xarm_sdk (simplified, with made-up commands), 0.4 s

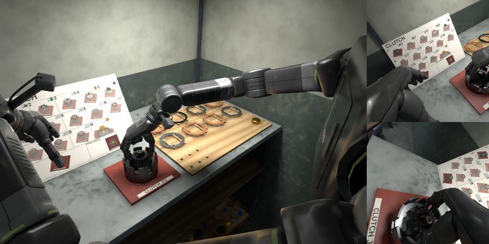R 554 -89 843, 1 -1 -100, 75 66 0, 53, tips 15 13 125, 25 81 126, 5 81 125, -10 43 56, -22 41 51. L 593 148 1013, -17 -30 -94, -87 49 0, 96, tips 15 12 123, 21 -106 124, 4 -106 125, -13 -107 122, -28 -104 102. Base. Camera 132 371 1349, 41 -74 -52, -87 -50 2
right.set_servo_cartesian([553.8, -89.0, 843.2, 179.8, 0.8, 131.6])
right.set_gripper_position(473)
right.move_thumb(15.2, 12.5, 124.6)
right.move_index(24.9, 80.9, 125.5)
right.move_middle(5.3, 81.0, 125.5)
right.move_ring(-9.8, 42.6, 56.3)
right.move_little(-22.0, 41.4, 51.2)
left.set_servo_cartesian([593.2, 147.6, 1013.5, 179.9, -20.0, -119.2])
left.set_gripper_position(850)
left.move_thumb(15.1, 12.0, 123.1)
left.move_index(21.1, -105.7, 124.2)
left.move_middle(4.0, -106.2, 125.3)
left.move_ring(-12.6, -106.9, 121.5)
left.move_little(-28.1, -104.4, 102.2)
base.move(0.0, 0.0, 0.0)

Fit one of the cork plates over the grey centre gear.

right.set_servo_cartesian([553.5, -88.6, 846.6, 180.0, 0.8, 131.6])
right.set_gripper_position(577)
right.move_thumb(15.1, 6.7, 124.1)
right.move_index(23.5, 86.4, 125.4)
right.move_middle(6.1, 86.2, 125.0)
right.move_ring(-9.8, 40.6, 63.3)
right.move_little(-22.1, 39.8, 56.9)
left.set_servo_cartesian([593.2, 147.5, 1013.7, 179.9, -19.9, -119.1])
base.move(-0.1, 0.0, 0.0)
